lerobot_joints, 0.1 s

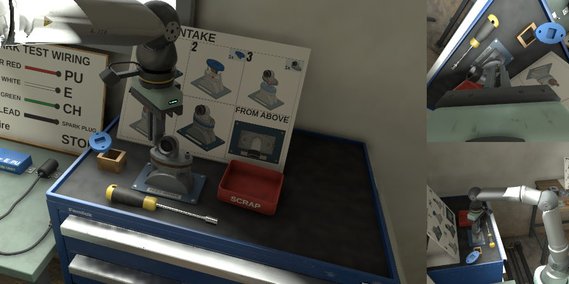R joints 37 13 9 89 -2 77 -170, 460 -241 118, 0 0 -100, 61 79 0, 9. Torso joints 431. Camera -94 -447 522, 81 13 -57, 23 -97 11
{"j1.pos": 37.3, "j2.pos": 13.3, "j3.pos": 9.0, "j4.pos": 89.4, "j5.pos": -2.1, "j6.pos": 77.4, "j7.pos": -170.1, "grip.pos": 8, "t1.pos": 430.9}

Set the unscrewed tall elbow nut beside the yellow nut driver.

{"j1.pos": 37.6, "j2.pos": 10.7, "j3.pos": 8.3, "j4.pos": 87.2, "j5.pos": -1.5, "j6.pos": 82.1, "j7.pos": -167.3, "grip.pos": 0, "t1.pos": 431.0}
